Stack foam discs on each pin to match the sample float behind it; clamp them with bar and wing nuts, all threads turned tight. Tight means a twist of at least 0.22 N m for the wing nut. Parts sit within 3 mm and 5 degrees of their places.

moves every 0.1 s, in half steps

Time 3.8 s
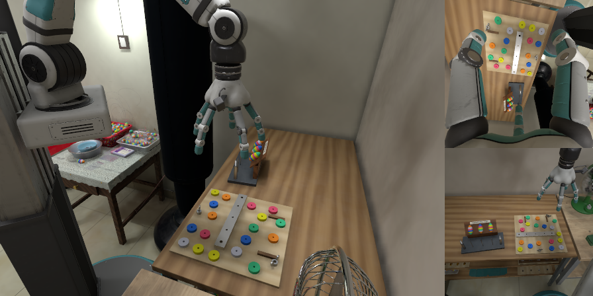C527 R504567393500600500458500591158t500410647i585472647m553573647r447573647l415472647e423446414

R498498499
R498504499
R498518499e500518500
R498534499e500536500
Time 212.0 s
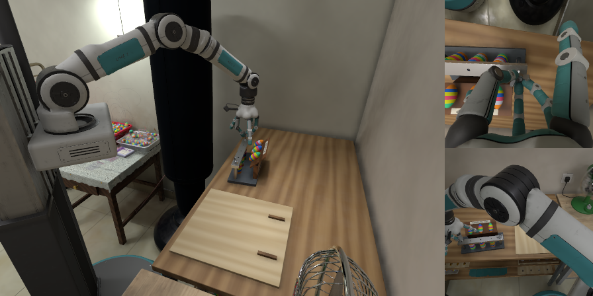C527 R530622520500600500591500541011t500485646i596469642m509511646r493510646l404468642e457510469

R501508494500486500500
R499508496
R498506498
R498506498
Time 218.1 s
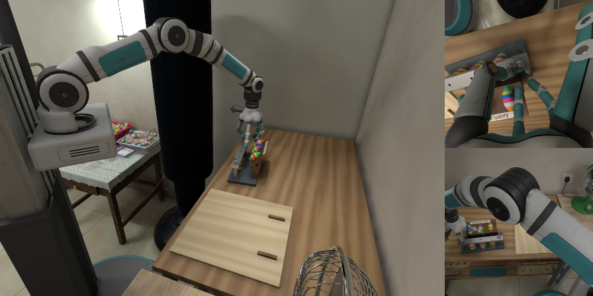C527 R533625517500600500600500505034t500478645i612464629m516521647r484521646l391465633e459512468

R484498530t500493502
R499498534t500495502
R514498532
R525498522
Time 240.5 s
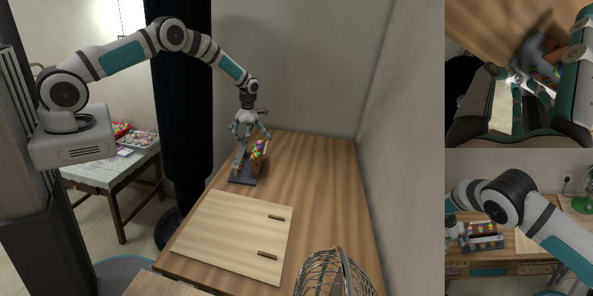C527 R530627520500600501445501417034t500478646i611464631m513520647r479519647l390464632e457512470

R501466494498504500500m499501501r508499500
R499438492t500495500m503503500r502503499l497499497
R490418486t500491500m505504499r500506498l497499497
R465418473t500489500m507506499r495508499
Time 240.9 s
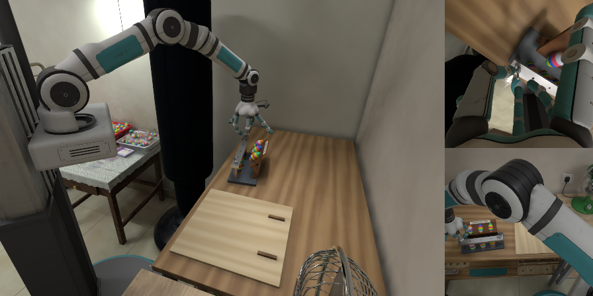C527 R529616519500600500443500418037t500473646i611464631m514522647r484521646l389464631e455504467

R436430453t500489500m508508500r494509500
R413444440m506507500r495507500
R408452435
R417460442
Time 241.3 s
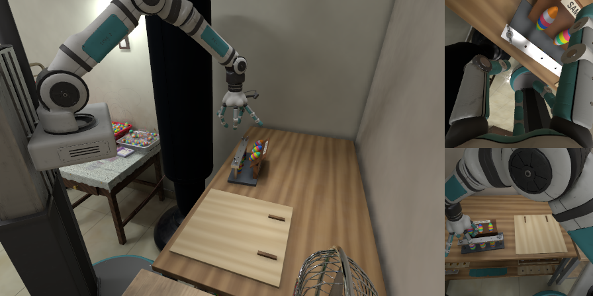C527 R513603508501600501443501418058t500463646i611464631m522530647r478530646l388464630e442483459

R438470455
R462482470
R482492485
hold
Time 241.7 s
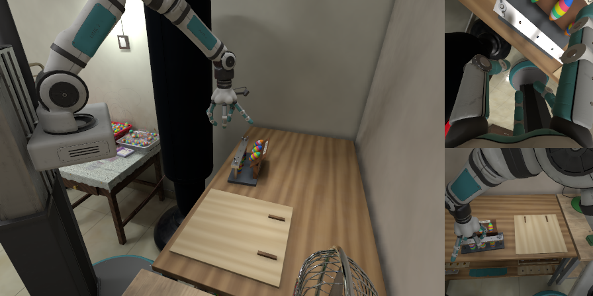C527 R503599501500600500443501418060t500462646i611464631m522531647r478531646l388464630e435476454

hold
hold
hold
hold
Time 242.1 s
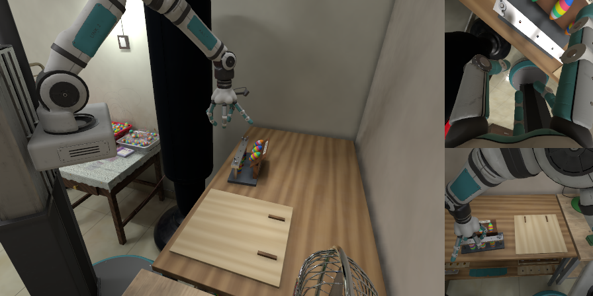C527 R503599501500600500443500418060t500462646i611464631m522531647r478531646l388464630e435476454

hold
hold
hold
hold
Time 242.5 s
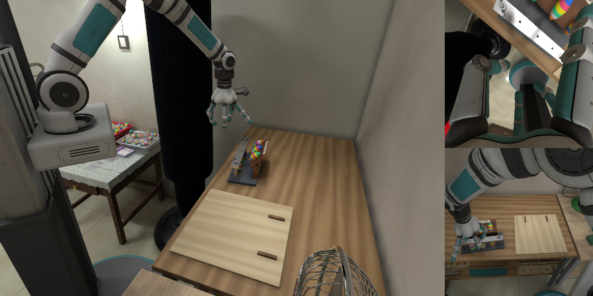C527 R503599501500600500443500418060t500462646i611464631m522531647r478531646l388464630e436476454

hold
hold
hold
hold
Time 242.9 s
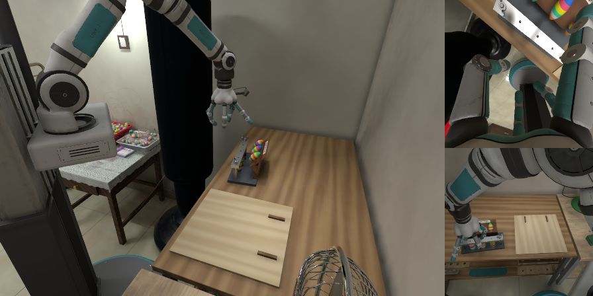C527 R503599501500600500443500418060t500462646i611464631m522531647r478531646l388464630e436476454

done
